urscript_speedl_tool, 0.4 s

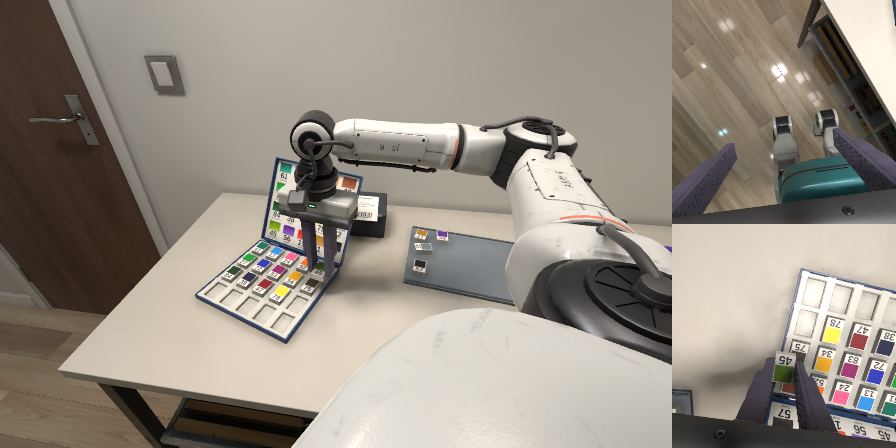R -29 407 438, 1 100 -1, -92 1 39, 25. L -236 159 -45, 0 100 0, 57 0 82, 128. Base. Head -55 35. Camera 477, 0 57 82, 100 0 0

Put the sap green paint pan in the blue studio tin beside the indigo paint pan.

speedl(in_tool([0.116, 0.249, 0.000, -0.01, 0.01, 0.10]), a=5) # right
rq_move(215) # right
speedl(in_tool([0.000, 0.000, 0.000, 0.00, 0.00, 0.00]), a=5) # left
rq_move(0) # left
set_base([0.000, 0.000, 0.000])
set_head([0.00, 0.00])
